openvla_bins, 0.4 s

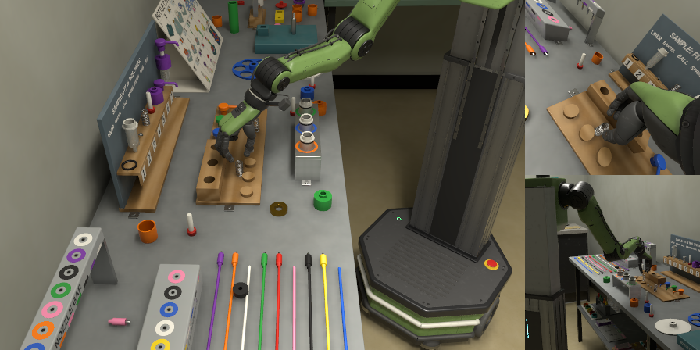R -62 -53 1326, 3 78 62, -94 23 -24, 28, tips 15 25 125, 24 68 125, 6 68 125, -10 40 66. Base. Camera 857, -3 -78 -62

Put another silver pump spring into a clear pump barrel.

130 138 137 128 125 126 75 128 128 128 128 128 128 128 128 128 128 128 128 128 128 128
